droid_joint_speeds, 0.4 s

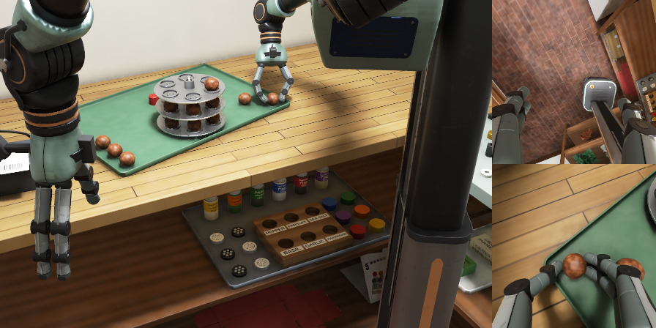R joints -13 57 46 91 -81 -59, 217 -600 888, -8 46 -88, 98 18 1, 30, tips 0 -25 146, 12 23 147, -12 23 147. L joints -33 138 119 116 -38 121, 418 366 1153, 0 0 -100, 0 -100 0, 126, tips 0 75 145, 12 -74 147, -12 -74 147. Torso joints 894. Base. Camera 143 951 1620, 8 -85 -52, -100 -9 -1

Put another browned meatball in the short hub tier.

[-0.37, 0.30, 0.49, 0.38, 0.10, 0.30, 0.89, 0.000, 0.009, 0.000, 0.000, -0.009, 0.000, 0.000, -0.007, 0.000, 0.00, -0.02, 0.00, -0.01, -0.01, 0.00, 0.00, 0.000, 0.000, 0.000, 0.000, 0.000, 0.000, 0.000, 0.000, 0.000, 0.000, 0.000, 0.000, 0.000]
